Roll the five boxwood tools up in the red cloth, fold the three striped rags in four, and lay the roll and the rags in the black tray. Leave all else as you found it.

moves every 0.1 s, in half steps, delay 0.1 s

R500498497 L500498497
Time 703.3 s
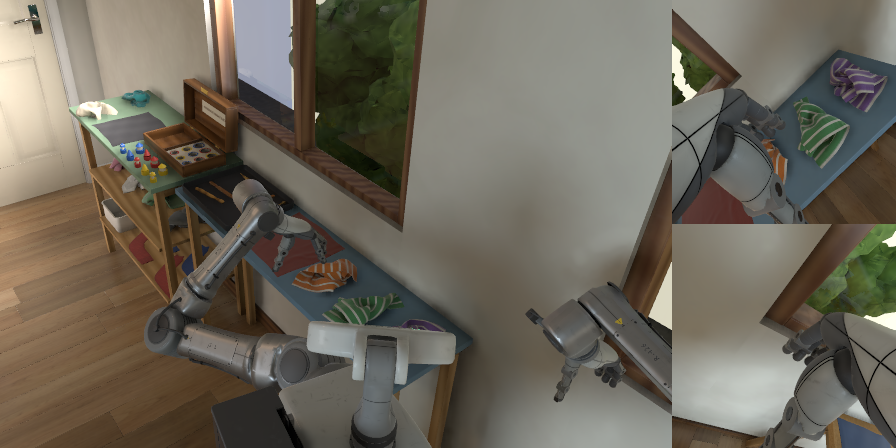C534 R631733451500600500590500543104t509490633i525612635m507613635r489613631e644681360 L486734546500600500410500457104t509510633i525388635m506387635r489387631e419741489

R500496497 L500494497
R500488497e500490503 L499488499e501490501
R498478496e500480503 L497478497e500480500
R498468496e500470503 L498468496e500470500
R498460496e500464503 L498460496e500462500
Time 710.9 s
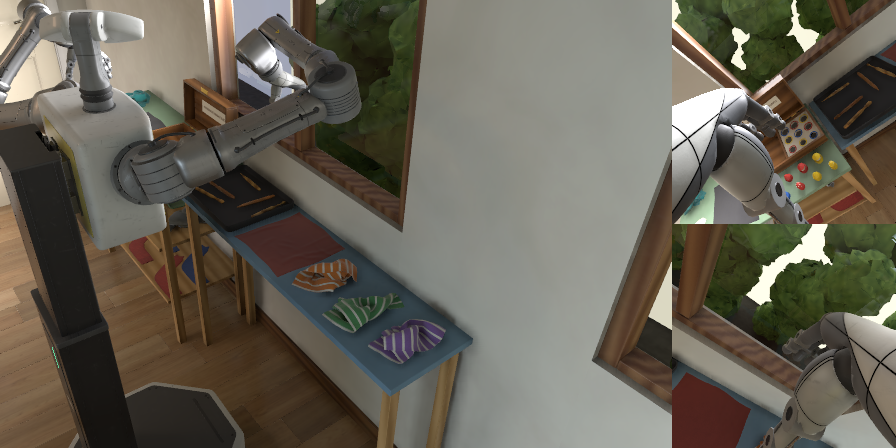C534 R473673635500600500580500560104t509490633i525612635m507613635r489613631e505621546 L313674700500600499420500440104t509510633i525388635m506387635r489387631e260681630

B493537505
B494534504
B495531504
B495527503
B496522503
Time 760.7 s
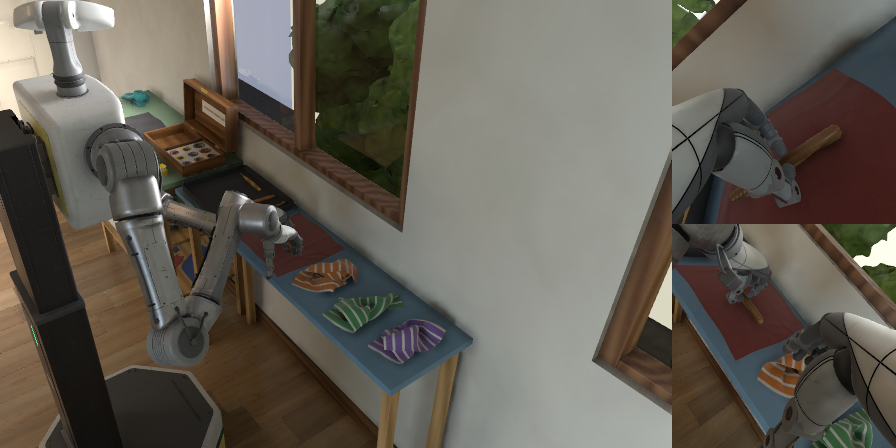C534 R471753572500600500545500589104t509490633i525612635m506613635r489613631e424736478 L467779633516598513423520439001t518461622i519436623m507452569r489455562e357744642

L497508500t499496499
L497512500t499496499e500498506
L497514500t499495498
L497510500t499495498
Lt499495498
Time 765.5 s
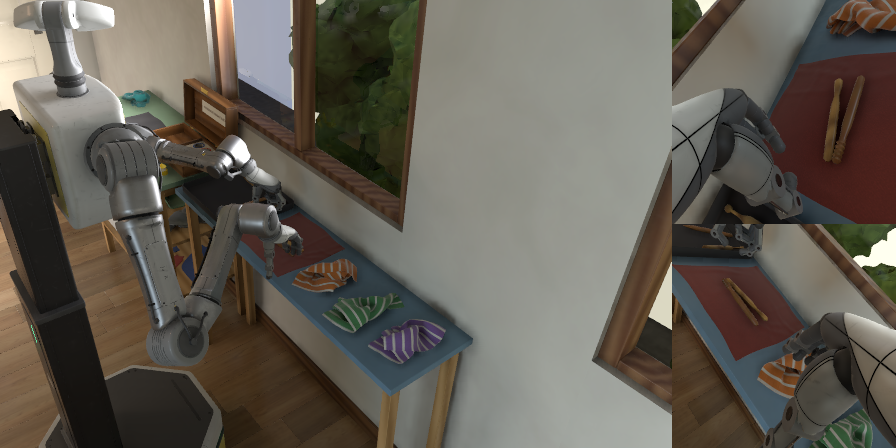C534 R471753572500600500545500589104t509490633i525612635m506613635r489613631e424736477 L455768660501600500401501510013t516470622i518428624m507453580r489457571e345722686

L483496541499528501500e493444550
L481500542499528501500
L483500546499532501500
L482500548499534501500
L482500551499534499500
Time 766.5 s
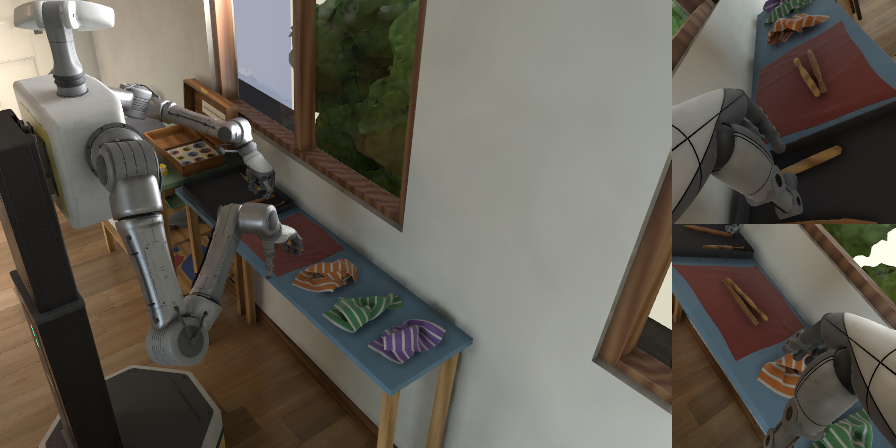C534 R471753572500600500545500589104t509490633i525612635m506613635r489613631e424736477 L446769685500600500423500564013t516470622i518428624m507453580r489457571e343696705

L487504542500528500500
L488506538501526501500
L488508532501522501500
L490506526500518500500
L493506517500514500500
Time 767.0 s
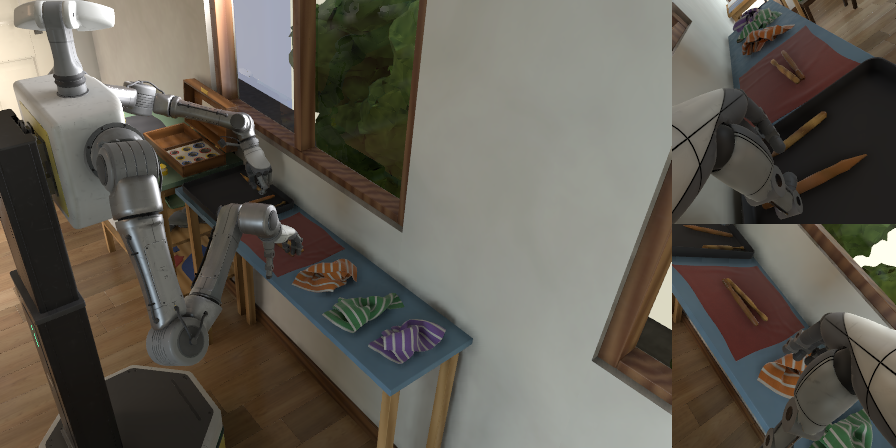C534 R471753572500600500545500589104t509490633i525612635m506613635r489613631e424736477 L442771695500600500439500580013t516470622i518428624m507453580r489457571e347694705

L495508512500508500500
L496512504
L497516500
L499522499
L499524499
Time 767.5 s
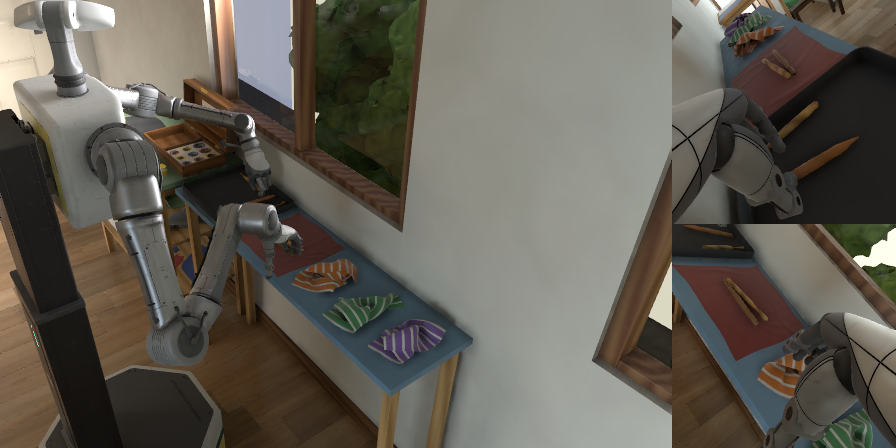C534 R470753572500600500545500589104t509490633i525612635m506613635r489613631e424736477 L442775697500600500444500583013t516470622i518428624m507453580r489457571e349695704

L499518499
L499512499
L499506499
hold
hold
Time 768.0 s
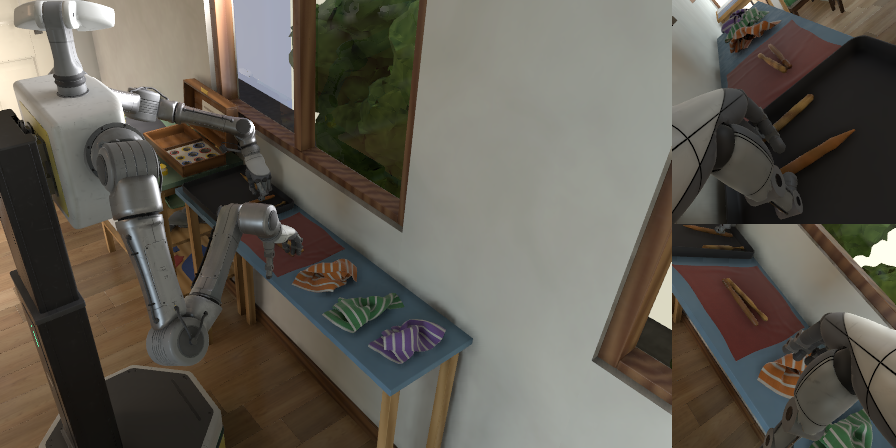C534 R470753572500600500545500589104t509490633i525612635m506613635r489613631e424736477 L442779697500600500443500582013t516470622i518428624m507453580r489457571e351698703

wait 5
L499504499
L499510499
L498516496
L498518496
L499518499
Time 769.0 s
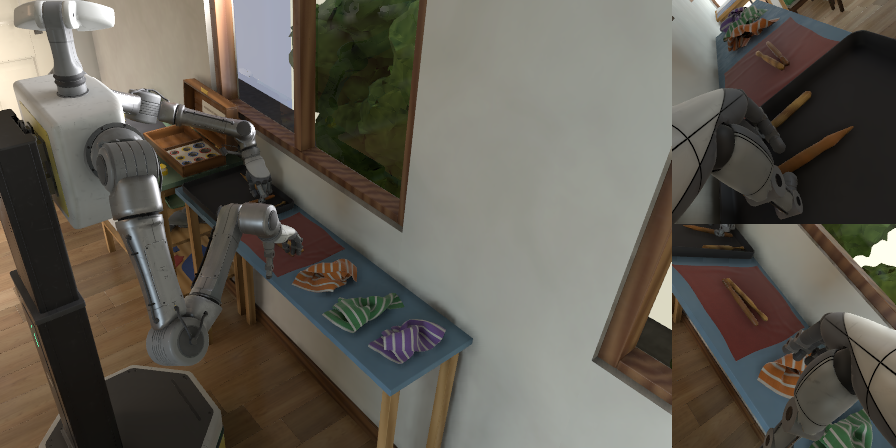C534 R471753572500600500545500589104t509490633i525612635m506613635r489613631e424736477 L442782697500600500444500583013t516470622i518428624m507453580r489457571e351699702

L497514500
hold
hold
hold
Lt500496500i500503501
Lt501495500i501504501
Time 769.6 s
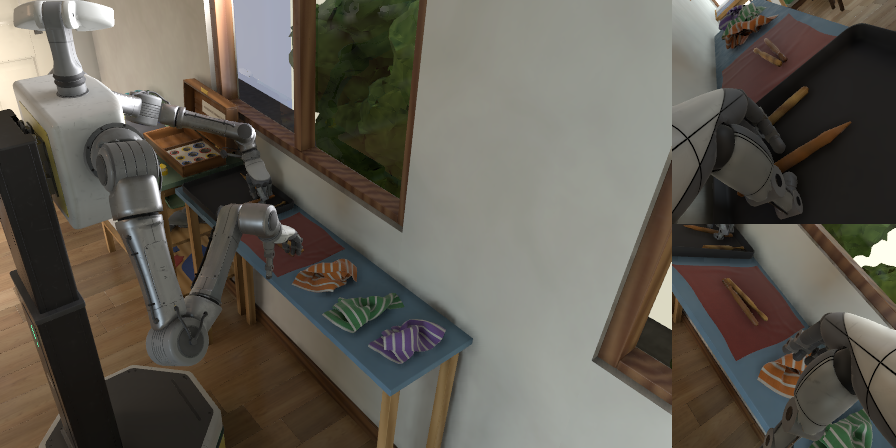C534 R470753572500600500545500589104t509490633i525612635m506613635r489613631e424736477 L442784697500600500443500582013t516470622i518428623m507453580r489457571e352700701

L497504500t501495500
Lt501495500i501504500
Lt501495500i500504500
Lt501495500i500504501
Lt501495500i500504501
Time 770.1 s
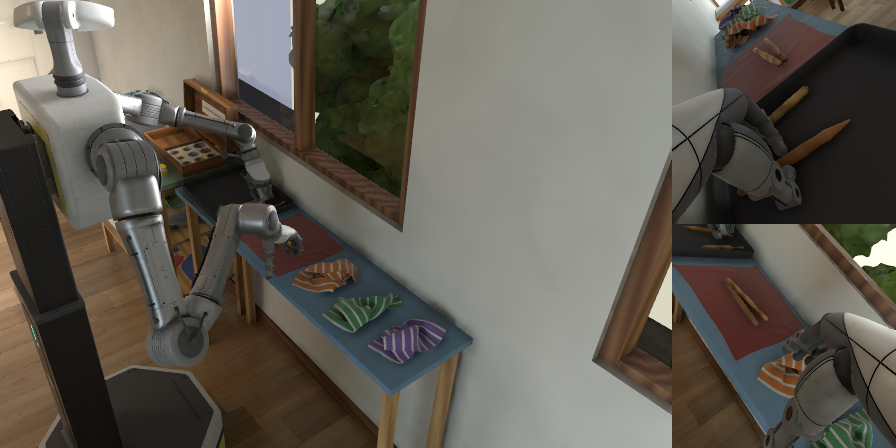C534 R471753572500600500545500589104t509490633i525612635m506613635r489613631e424736477 L442784697500600500443500582002t518462622i519434623m507453580r489457571e352700701

Lt500499500i499500500
Lt500497499i500502499m500500498r500500498
Lt500496498i500503498m500500496r500500497
Li501504499r500500497
Lt500496499m500500497r500500497
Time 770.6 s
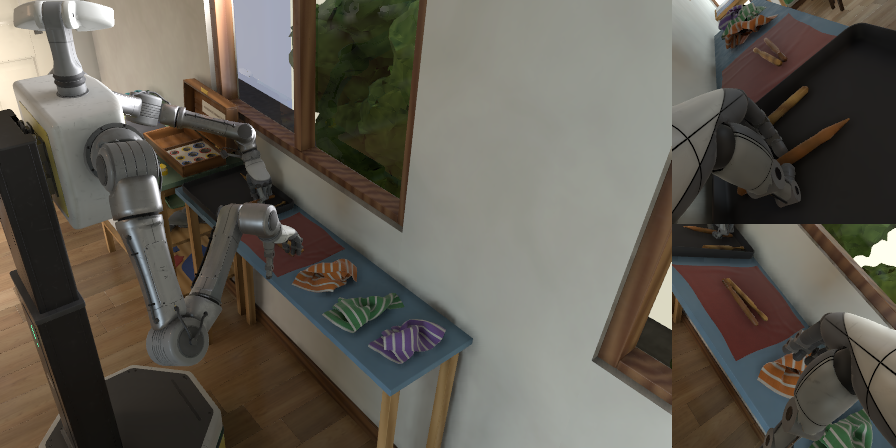C534 R471753572500600500545500589104t509490633i525612635m506613635r489613631e424736477 L442784697500600500443500582000t518461622i519435622m507453577r489457569e352700701

Lt500496499m500500497r500500497
hold
Lt500496499m500500497r500499497
hold
Lt500496499m500499497r500499498
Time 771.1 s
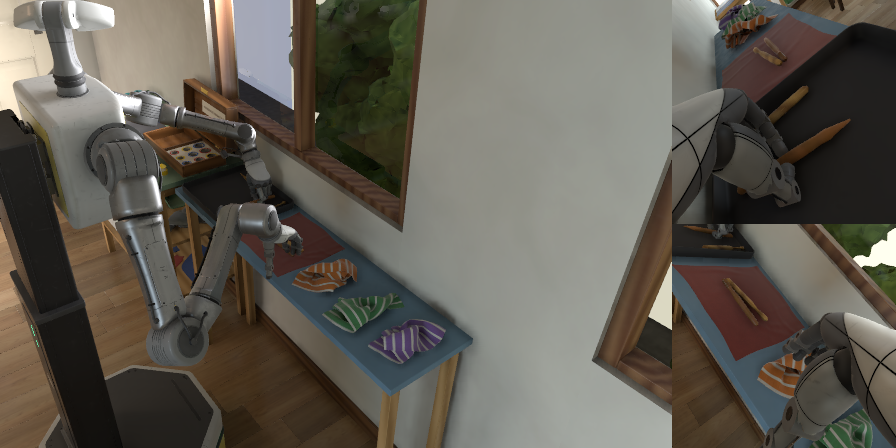C534 R471753572500600500545500589104t509490633i525612635m506613635r489613631e424736477 L442784697500600500443500582000t518461622i519435622m507453572r489456564e352700701

hold
Lt500496499m500499498r500499498
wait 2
L496498499
L496494499
L499488499e503488505
L499480499
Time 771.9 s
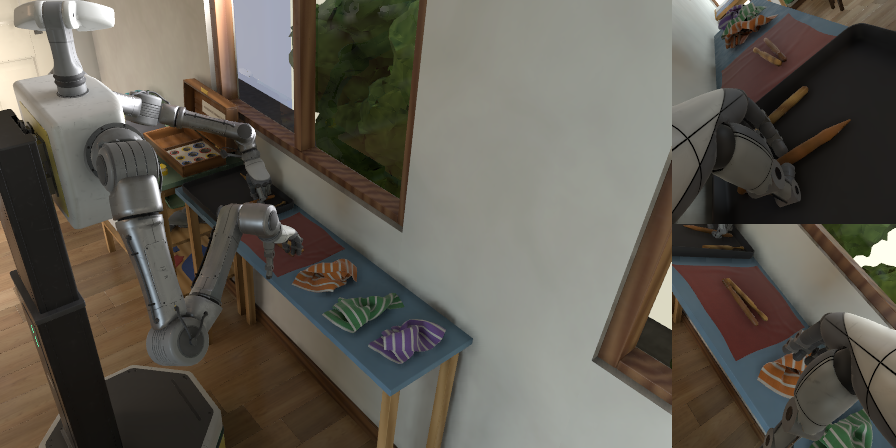C534 R471753572500600500545500589104t509490633i525612635m506613635r489613631e424736477 L442784697500600500443500582001t518461622i519435623m507452569r489455562e352700701

L499476499
L499474499
L500472497
L500472494500498500500
L501472490500492500500
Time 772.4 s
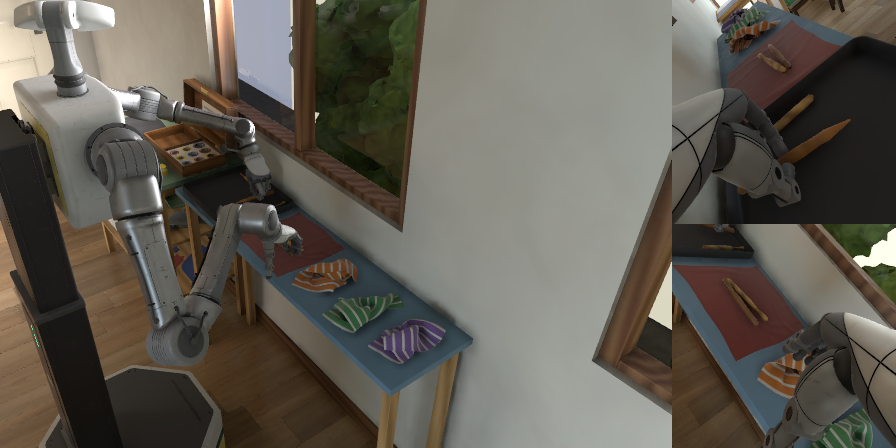C534 R470753572500600500545500589104t509490633i525612635m506613635r489613631e424736477 L442778697500600500443500582001t518460622i519435623m507452569r489455562e350697703

L501472487500490500500
L502474486500488500500
L502478483500488500500
L504484480500486500500
L504490477500484500500
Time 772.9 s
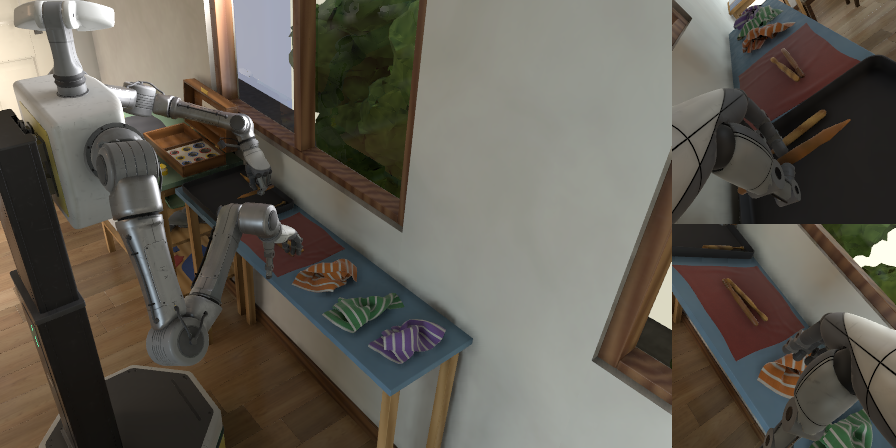C534 R470753572500600500545500589104t509490633i525612635m506613635r489613631e424736477 L443772694500600500436500577001t518460622i519435623m507452569r489455562e347694705

L505492473499482499500
L505492467499480499500
L508492461500478497500t500496499i500505498
L509492460500476497500
L510494455498474496500
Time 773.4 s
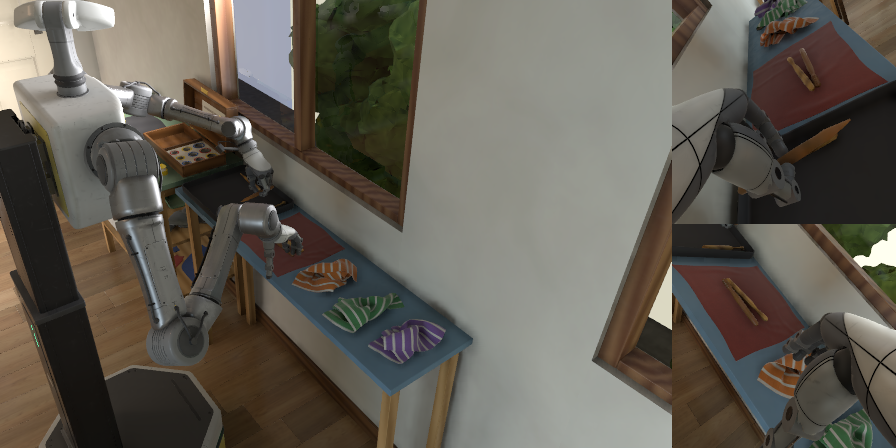C534 R471753572500600500545500589104t509490633i525612635m506613635r489613631e424736477 L445770687500600500424500565001t518461622i519435623m507452569r489455562e343695706

L510494453498472496500e491520492
L511494451497472497500
L513494450498470496500
L511496451500470497500
L511496451500470497500
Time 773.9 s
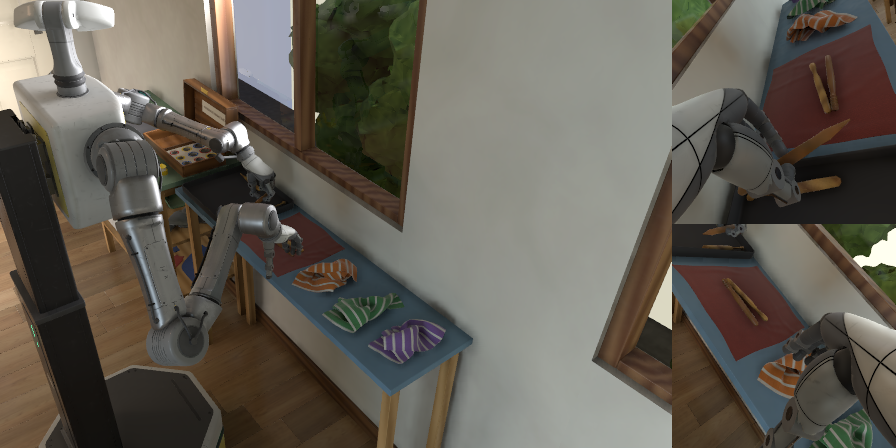C534 R471753572500600500545500589104t509490633i525612635m506613635r489613631e424736477 L448768675502600499410503544001t518461622i519435623m507452569r489455562e340701703

L511496454498470496500
L511498454498470496500
L510498458498472496500
L509498460500474497500
L508500461501474496500
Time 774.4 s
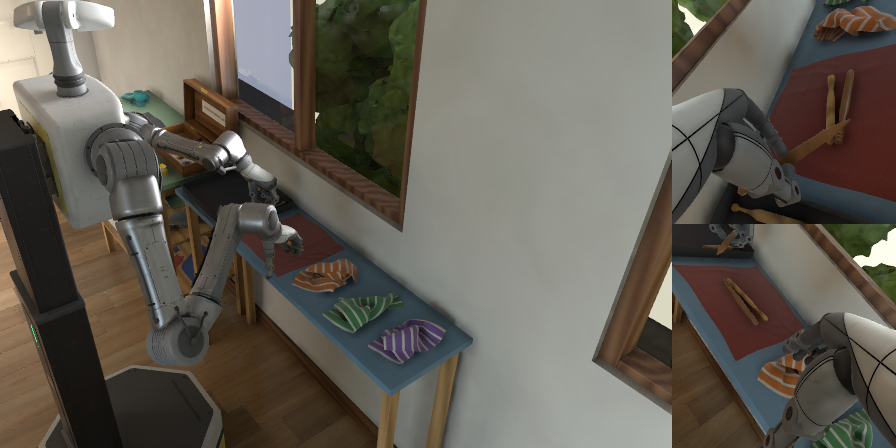C534 R471753572500600500545500589104t509490633i525612635m506613635r489613631e424736478 L452768663506600498402506519001t518461622i519435623m507452569r489455562e339716693

L508500464501474496500
L508500467501472496500
L508502464501470496500
L508504464502470494500
L508504464502468494500
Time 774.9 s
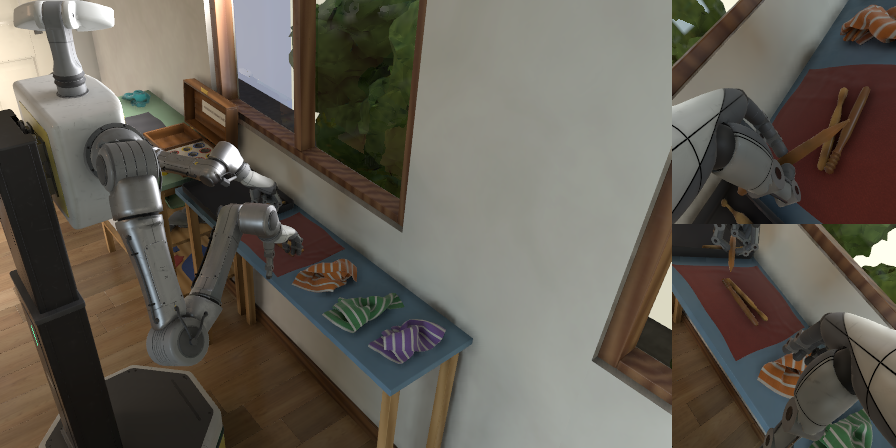C534 R471753572500600500545500589104t509490633i525612635m506613635r489613631e424736478 L455768654509600500401509494001t518461622i519435623m507452569r489455562e341729679

L508504464502468494500
L506506466502470494500
L506506466502470494500t500496498
L506506466504470496500t500496498
L505506467504472496500t500496499e521522441
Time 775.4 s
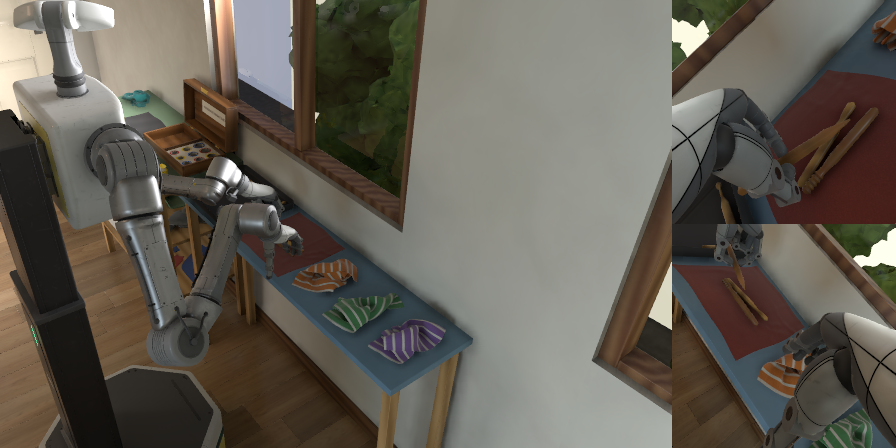C534 R471753572500600500545500589104t509490633i525612635m506613635r489613631e424736478 L457769645513599504407514466001t518461622i519435623m507452569r489455562e344740661

L505508470502474494500t500496499e518516446
L505508473502476494500t500496499
L506510476503478497500t500495499
L506508478503482497500t500495499
L506508481503486497500t500495498
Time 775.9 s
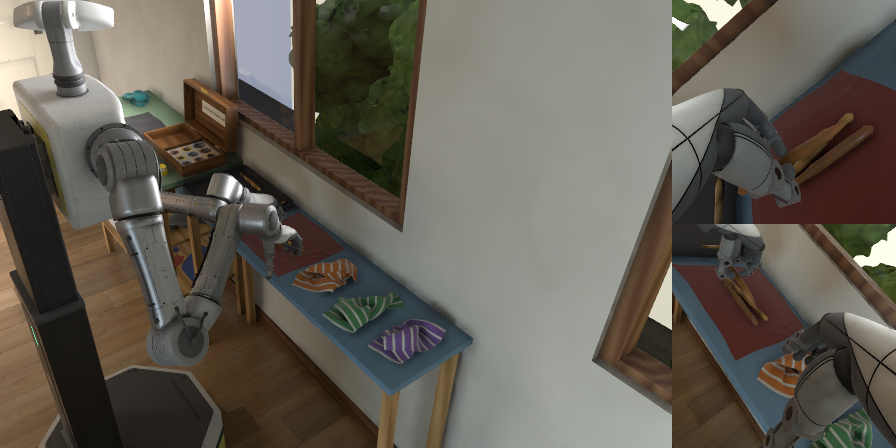C534 R471753572500600500545500589104t509490633i525612635m506613635r489613631e424736478 L460772638516598510418518446001t518461622i519436623m507452569r489455562e349745647

L505508486503490497500t500496498
L502510489501494499500t500496498
L502512491t500496499
L502516494t500495499
L501518496t500495499
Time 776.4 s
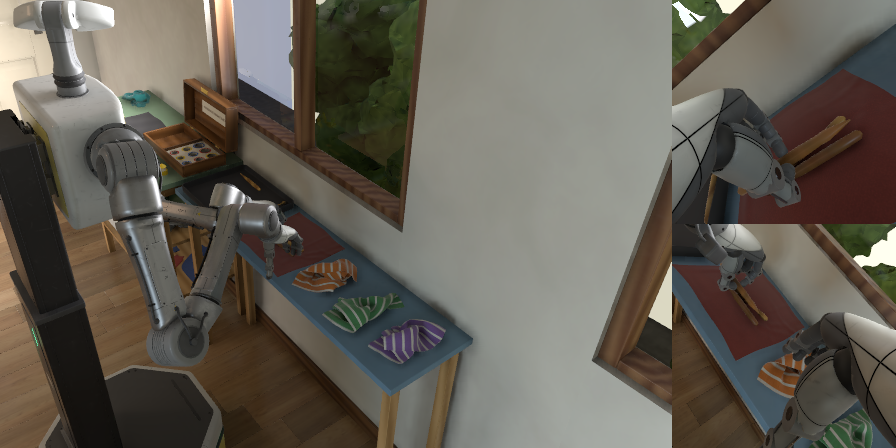C534 R471753572500600500545500589104t509490633i525612635m506613635r489613631e424736478 L462774634516598513423521440001t518461622i519436623m507452569r489455562e351746640

L500520494t500495498
L501516496t499496498
L500512497t499496498
Lt499496498
Lt499495499
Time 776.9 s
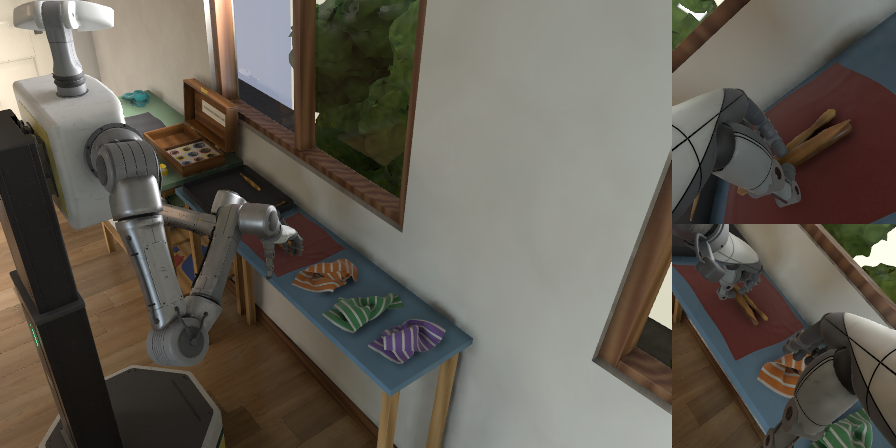C534 R471753572500600500545500589104t509490633i525612635m506613635r489613631e424736478 L462779633516598513423521440001t518461622i519436623m507452569r489455562e351746639

Lt499495499
Lt499495499
Lt499495498
Lt499495498
L497500500t499495498
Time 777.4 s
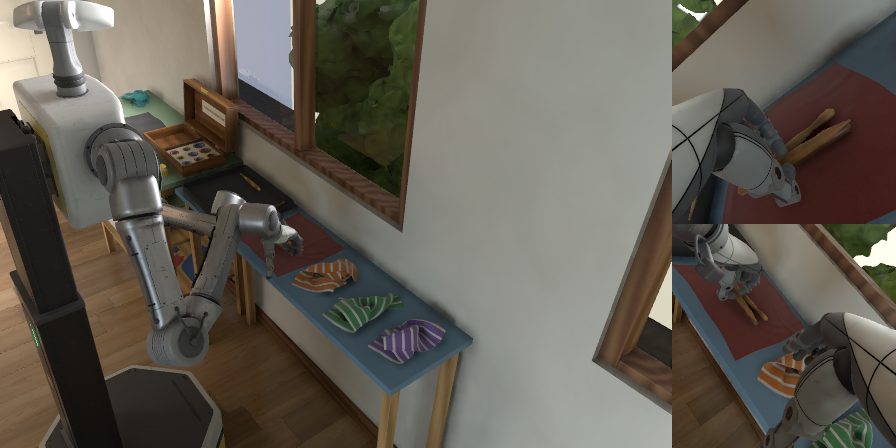C534 R471753572500600500545500589104t509490633i525612635m506613635r489613631e424736478 L462779633516598513423521440001t518461623i519436623m507452569r489455562e351746639

L497506500t499495498
L499510501t499496498
L499510501t499496498
L497506500t499495499
Lt499495499i501504499
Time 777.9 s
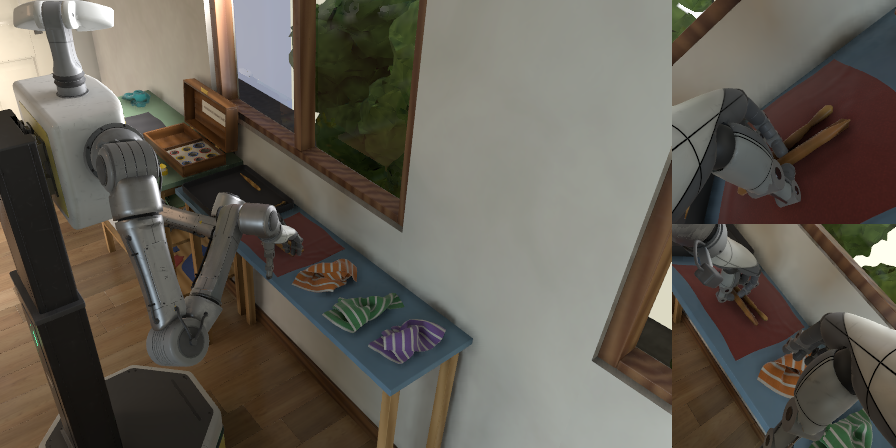C534 R471753572500600500545500589104t509490633i525612635m506613635r489613631e424736478 L463781633516598513423521440001t518461622i519436623m507452569r489455562e351746639

Lt499495499
Lt499495498
Lt499496498
Lt499498499i500502499
Lt500500501i499500500
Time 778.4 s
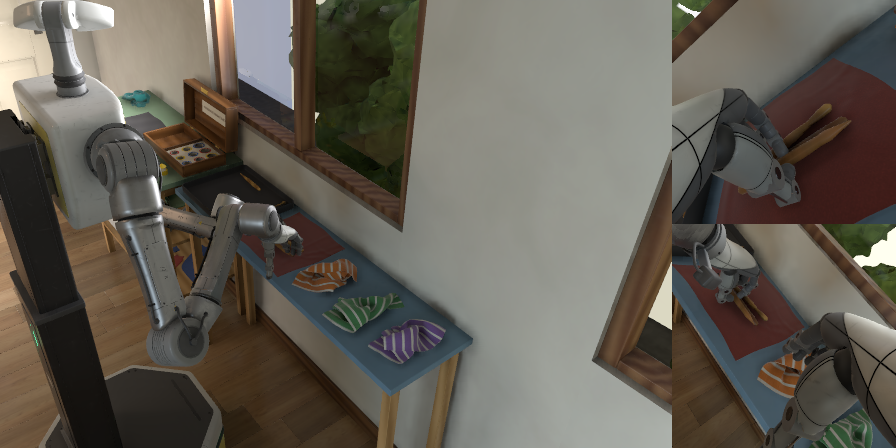C534 R471753572500600500545500589104t509490633i525612635m506613635r489613631e424736478 L462782633516598513423521440001t518461622i519435623m507452569r489455562e350746639

Lt500501500i500499500
hold
Lt500501500i500499500
Lt500501500i500499500
Lt499506500i499495500m500501503r500501503
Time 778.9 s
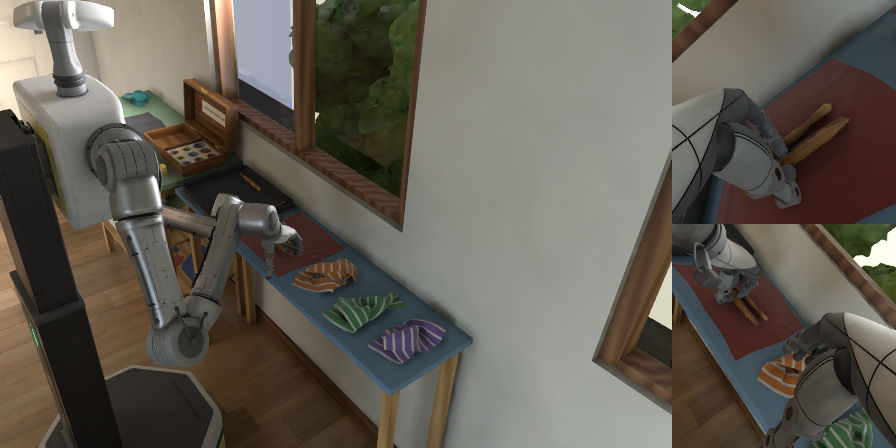C534 R471753572500600500545500589104t509490633i525612635m506613635r489613631e424736478 L462782633516598513423521440003t518462623i519434623m507452569r489455562e350746639

Lt499507499i499495500m500501506r500501506
Li499497500m500501508r500502507
Lt500502500m500500506r500501506
Lm499500504
Lm499500503r500500502
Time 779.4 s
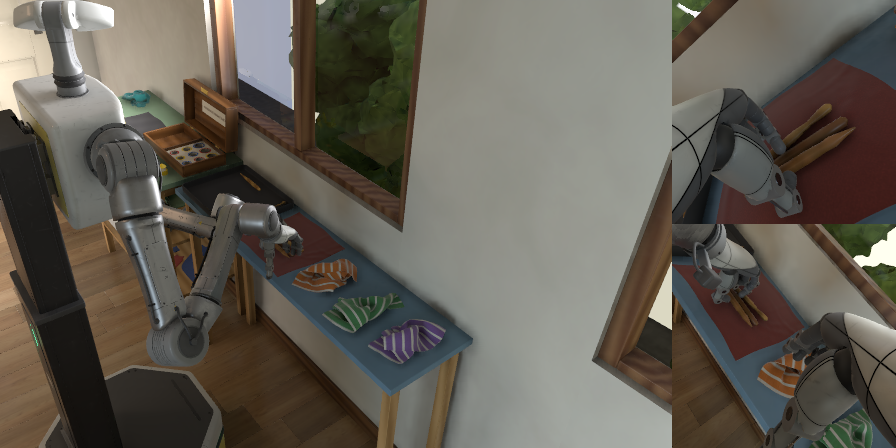C534 R471753572500600500545500589104t509490633i525612635m506613635r489613631e424736478 L462782633516598513423521440011t516469622i518429624m507453577r489457569e350746639

hold
Lr500500501
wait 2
L500494500499500501500t500503500i500497500
L500488500497500503500t499507500i499494500e510496506
L500482500496500504500t499510500i499491500
L500482500496500504500t498511501i499490501
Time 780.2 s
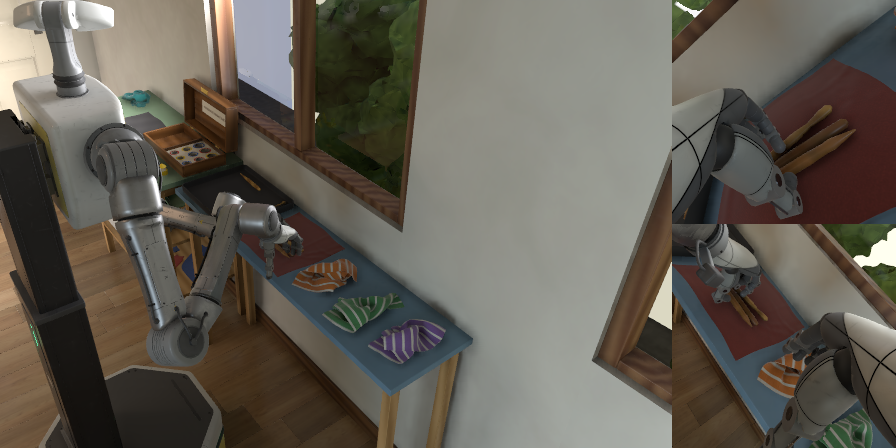C534 R471753572500600500545500589104t509490633i525612635m506613635r489613631e424736478 L463781633515598512423519440015t516472622i518426624m506453580r489457571e351746639

L501482499495500506500t498511505i499489505
L501484499495500506500t497515508i500493507
L501486499496500504500t497511510i500489510
L503492500498500506500t498509506i500493506
L505494497496500504500t498509502i500489503
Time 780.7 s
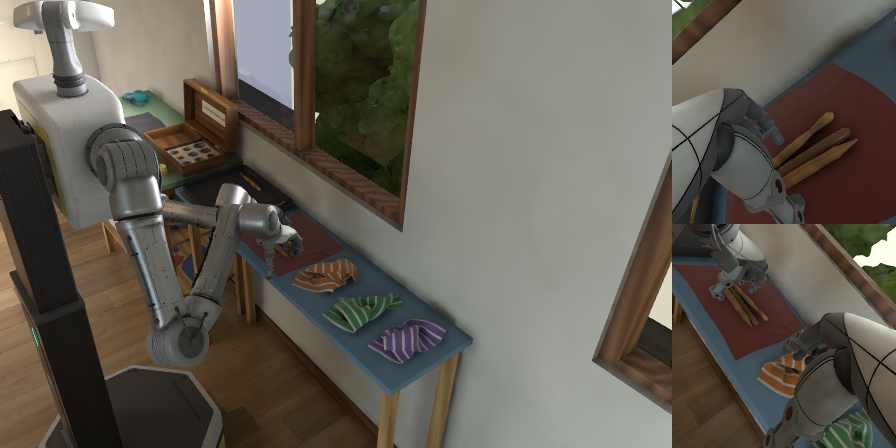C534 R471753572500600500545500589104t509490633i525612635m506613635r489613631e424736478 L463777632511599508422513439043t512491631i516410632m506453580r489457571e354745639

L507494495496500504500t499506500
L507494495496500504500t500503500
L507494495496500504500t500501500
L508494497496500504500
L508496497496500504500
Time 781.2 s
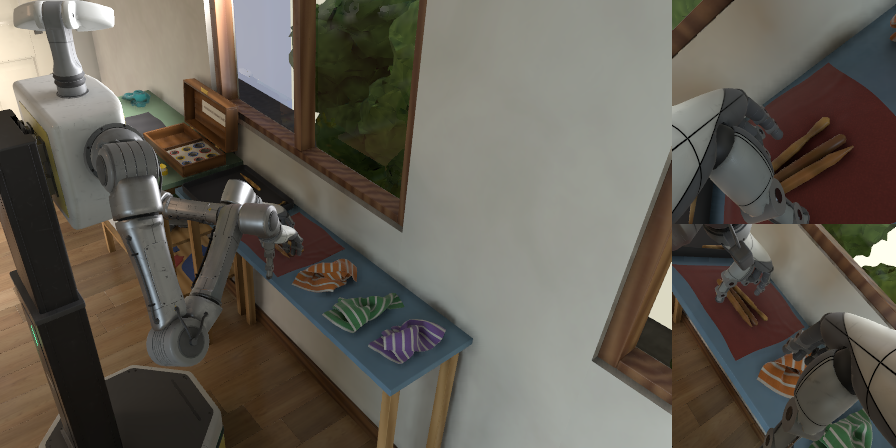C534 R471753572500600500545500589104t509490633i525612635m506613635r489613631e424736478 L465776631506600504421507439056t511499634i516399635m506453580r489457571e358744638

L508496497498500506500
L510496495
L510496495497500503500
L507496495497500503500
L504496498497500503500
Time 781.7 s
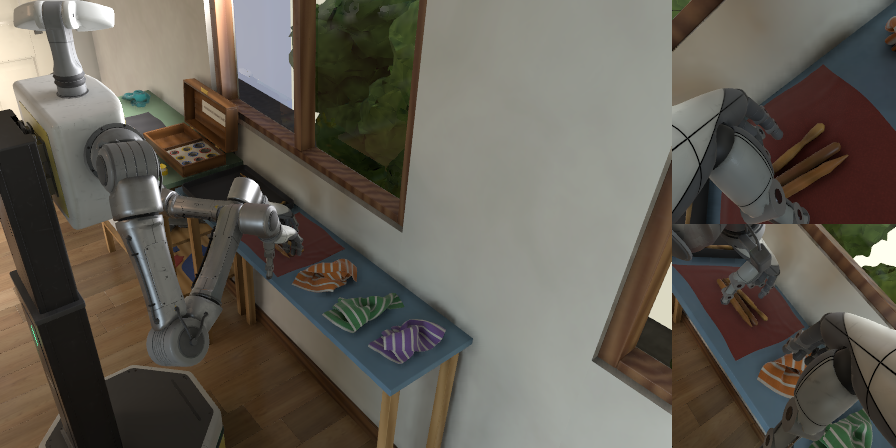C534 R471753572500600500545500589104t509490633i525612635m506613635r489613631e424736478 L468776630502600502421502439057t510499634i516399635m506453580r489457571e363742637

L504496498
L501498499499498501500
L501498499
hold
hold
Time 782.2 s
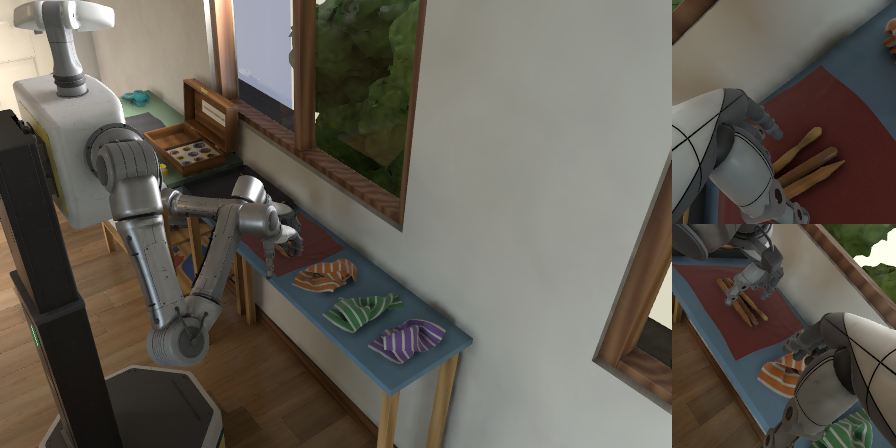C534 R471753572500600500545500589104t509490633i525612635m506613635r489613631e424736478 L470775629500600500422500438057t510499634i516399635m506453580r489457571e365742636

hold
hold
hold
L496498502
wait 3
L496502502
L495506503
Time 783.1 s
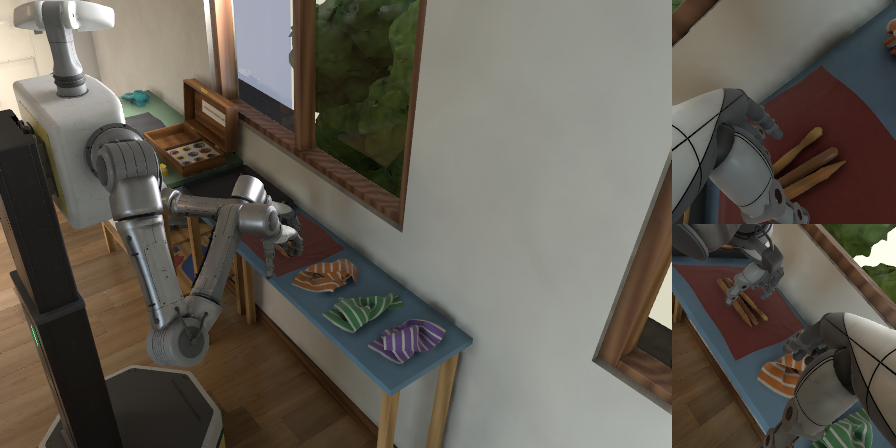C534 R471753572500600500545500589104t509490633i525612635m506613635r489613631e424736478 L469775630500600500422500438057t510499634i516399635m506453580r489457571e365742636

L493512505
L492516506
L492516506
L492516506
L493512505
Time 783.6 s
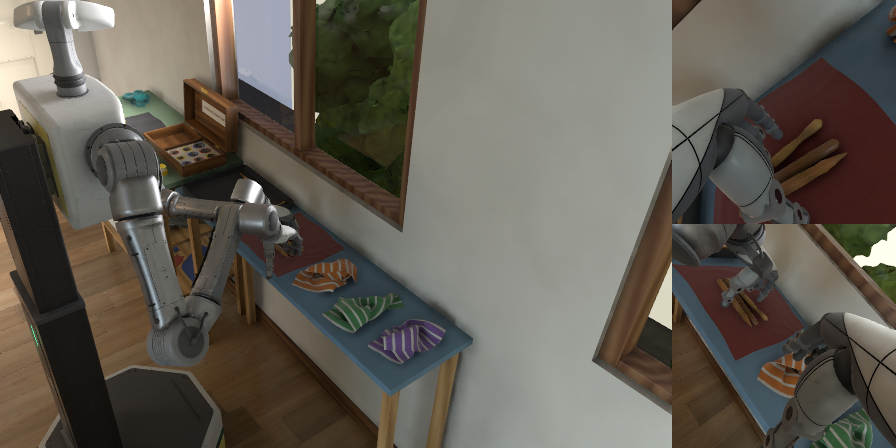C534 R471753572500600500545500589104t509490633i525612635m506613635r489613631e424736478 L468779631500600500422500438057t510499634i516399635m506453580r489457571e363742636

L493508505
L494504500
L494500498e499500507
L491498495
L488498495
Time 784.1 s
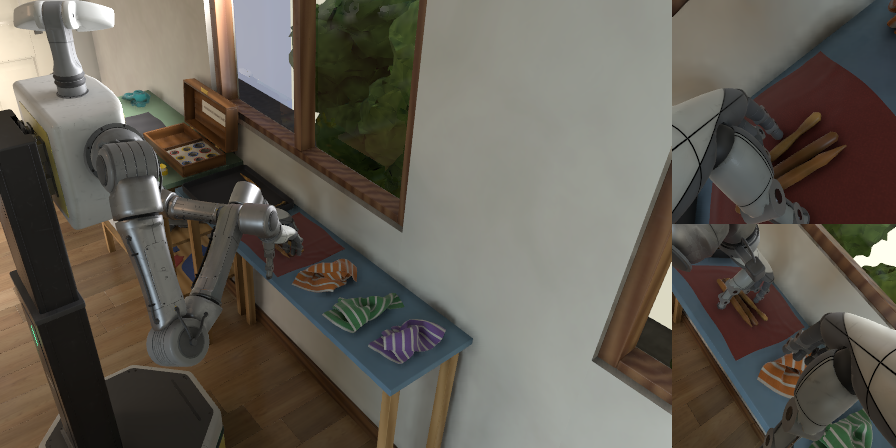C534 R471753572500600500545500589104t509490633i525612635m506613635r489613631e424736478 L467781631500600500422500438057t510499634i516399635m506453580r489457571e362743637

L485500492
L484498491
L487498491
L488498492
L491500495
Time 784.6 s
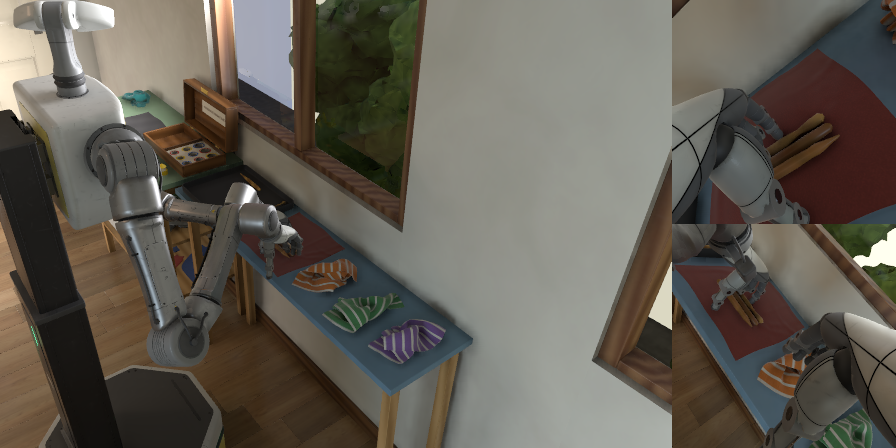C534 R471753572500600500545500589104t509490633i525612635m506613635r489613631e424736478 L464781629500600500422500438057t510499634i516399635m506453580r489457571e360744636

L493498496
hold
hold
hold
L499496501
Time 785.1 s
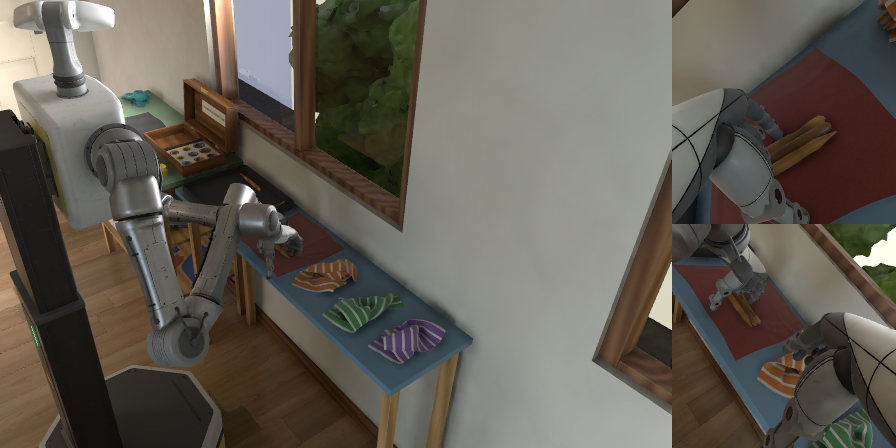C534 R471753572500600500545500589104t509490633i525612635m506613635r489613631e424736478 L463781628500600500422500438057t510499634i516399635m506453580r489457571e359744636

L497492503500502500500
L497486503
L499480504499504499500
L499476504499504499500
L498476506500504500500
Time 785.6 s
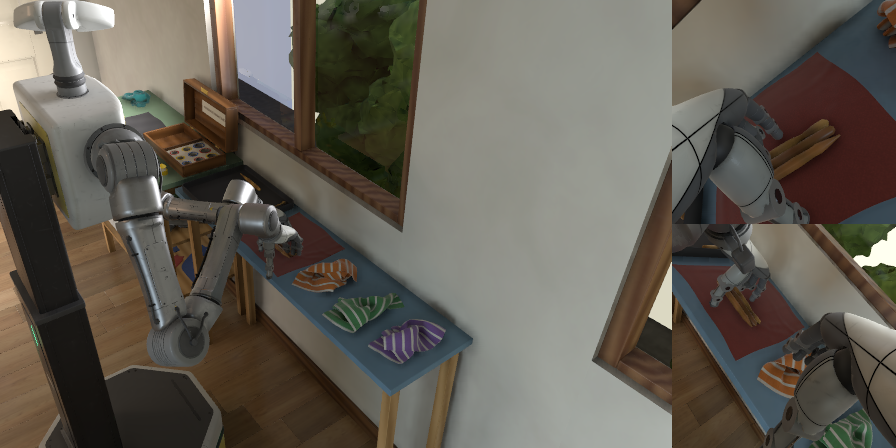C534 R471753572500600500545500589104t509490633i525612635m506613635r489613631e424736478 L463778629500600500420500440057t510499634i516399635m506453580r489457571e359744637

L500478506500504500500e508492521
L499480507500506500500e510488531
L499482510500508500500e503490530
L497486513500510500500
L494486519500514500500
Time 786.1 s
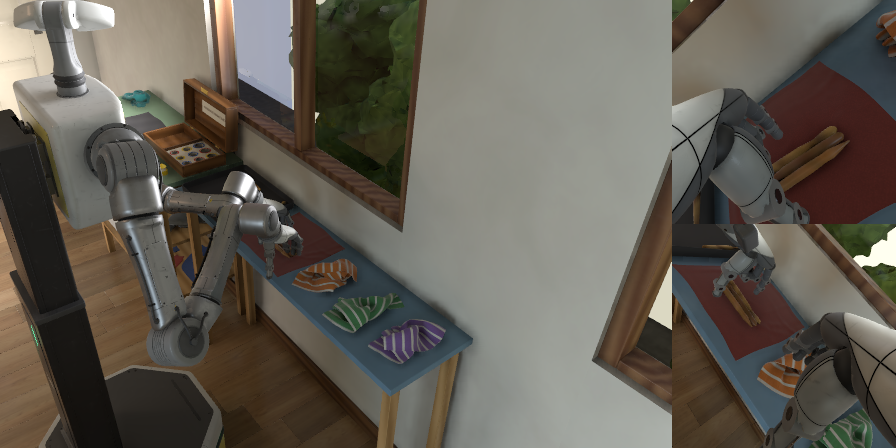C534 R471753572500600500545500589104t509490633i525612635m506613635r489613631e424736478 L464773631500600500417500444057t510499634i516399635m506453580r489457571e360742642

L490486523500516500500
L489486528500520500500
L488486532500522500500
L488486535499526499500
L487486536499528499500
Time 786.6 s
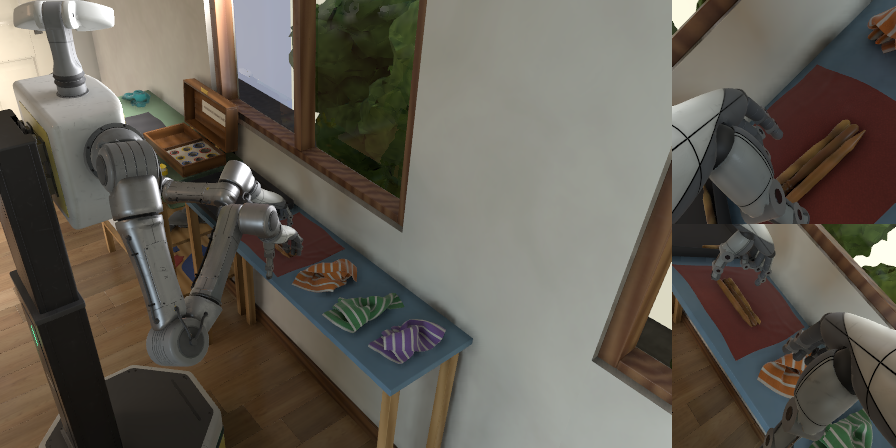C534 R471753572500600500545500589104t509490633i525612635m506613635r489613631e424736478 L462770637500600500409500459057t510499634i516399635m506453580r489457571e356741651

L484486539500528500500
L483488541500530500500
L484490542499532501500
L483490544499530501500
L483490544499530499500
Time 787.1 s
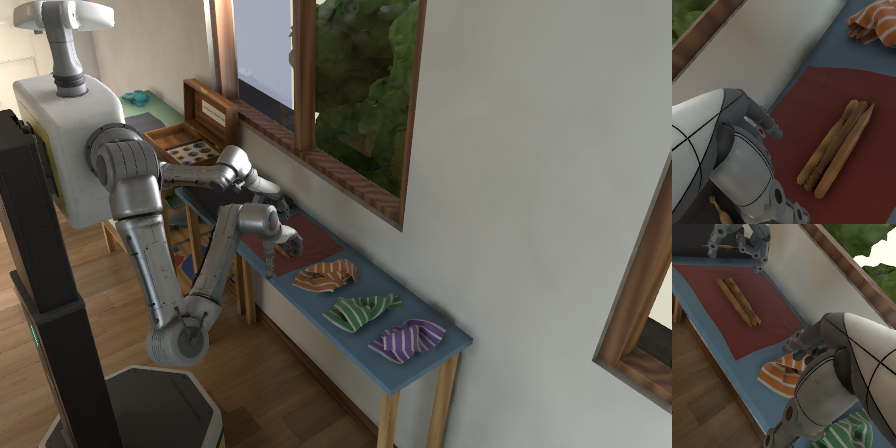C534 R471753572500600500545500589104t509490633i525612635m506613635r489613631e424736478 L458768648499600500401499486057t510499634i516399635m506453580r489457571e350736666

L484494542499530499500
L485496541500530500500e482460562
L487496539500528500500
L487496539500528500500
L484498539497530500500
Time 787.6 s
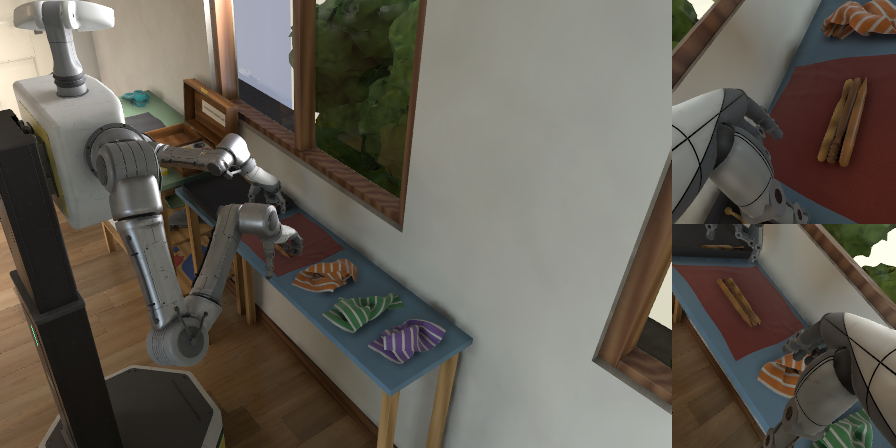C534 R471753572500600500545500589104t509490633i525612635m506613635r489613631e424736478 L454767658500600500401500512057t510499634i516399635m506453580r489457571e345727681

L484500542499532501500
L484500545500532500500
L484500545500534500500
L483500546497534500500
L483502549499534501500
